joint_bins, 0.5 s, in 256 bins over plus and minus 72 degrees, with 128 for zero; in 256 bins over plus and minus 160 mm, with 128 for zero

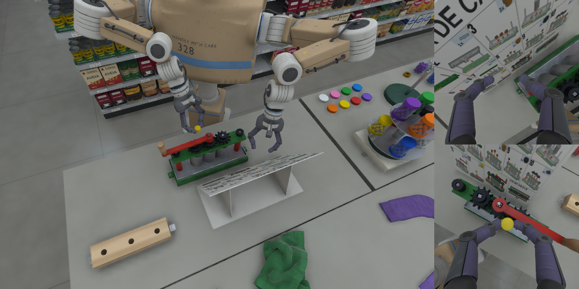R joints 113 3 -105 107 -50 -3 -135, 366 50 246, 23 41 -88, 88 -47 1, 17, tips 0 -16 146, 0 18 146. L joints 126 45 -125 126 -66 0 -103, 384 305 226, 26 0 -97, 0 -100 0, 45, tips 0 31 146, 0 -30 147. Torso joints 594. Base. Camera 868 214 944, -54 -9 -84, -22 98 3

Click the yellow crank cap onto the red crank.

126 118 127 110 132 138 112 5 128 128 128 128 128 128 128 128 128 128 128 128 128 90 128 128 128 128 128 128 128 128 128 128
